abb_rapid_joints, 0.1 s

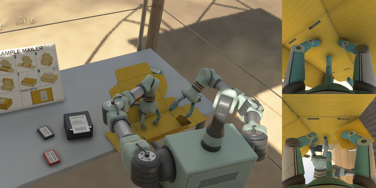R joints 66 40 -61 72 -103 103 13, 548 -183 68, -14 65 -75, -92 19 33, 74, tips 0 -45 147, 40 22 146, -39 22 147. L joints 79 4 -85 65 -131 105 39, 557 -36 19, -3 -8 -100, 98 19 -4, 55, tips 0 36 147, 31 -18 146, -31 -18 147. Torso joints 306. Base. Camera -678 631 1291, 71 -35 -62, -35 -93 12
T_ROB_R: MoveAbsJ [66.4,40.3,-61.0,72.2,-103.1,103.1,12.6], vmax, fine, tool0;
T_ROB_R: g_MoveTo 74.5;
T_ROB_R: Set_thumb [0.0,-45.0,146.9];
T_ROB_R: Set_index [40.3,22.2,146.5];
T_ROB_R: Set_middle [-38.6,22.5,146.7];
T_ROB_L: MoveAbsJ [79.2,3.8,-84.8,64.9,-130.9,104.5,38.6], vmax, fine, tool0;
T_ROB_L: g_MoveTo 55.4;
T_ROB_L: Set_thumb [0.0,36.0,146.6];
T_ROB_L: Set_index [30.6,-17.9,146.3];
T_ROB_L: Set_middle [-30.8,-18.0,146.8];
Set_torso [305.8];
Set_base [0.0,0.0,0.0];

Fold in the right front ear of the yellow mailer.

T_ROB_R: MoveAbsJ [62.5,41.2,-58.7,82.6,-103.6,98.6,22.4], vmax, fine, tool0;
T_ROB_R: g_MoveTo 73.2;
T_ROB_R: Set_thumb [0.0,-45.2,146.9];
T_ROB_R: Set_index [38.0,21.9,146.4];
T_ROB_R: Set_middle [-38.6,22.7,146.7];
T_ROB_L: MoveAbsJ [77.1,4.5,-84.2,65.5,-131.2,102.2,39.0], vmax, fine, tool0;
T_ROB_L: g_MoveTo 63.2;
T_ROB_L: Set_thumb [0.0,34.8,146.5];
T_ROB_L: Set_index [42.5,-22.7,150.4];
T_ROB_L: Set_middle [-31.1,-18.1,146.9];
